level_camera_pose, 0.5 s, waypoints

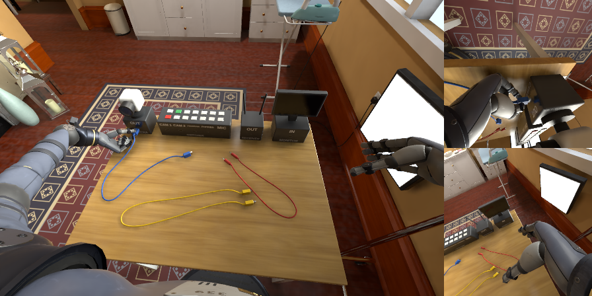R 283 344 223, -66 69 30, 65 31 70, 96, tips 15 -12 123, 21 106 124, 4 106 125, -13 107 122, -28 104 102. L -381 608 532, 81 10 58, 3 -99 12, 0, tips 14 -36 124, 16 -57 125, 6 -45 63, -10 -43 56, -22 -42 51. Base. Head 12 53. Camera 1410, -2 80 59, 100 2 0
R571586306434569530565531570096t500500500i500500500m500500500r500500500l500500500 L405652383581510558503401512000t500500500i500500500m500500500r500500500l500500500 B500500500 E500500

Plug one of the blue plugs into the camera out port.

L405652385581510558504401512000t506473488i505527487
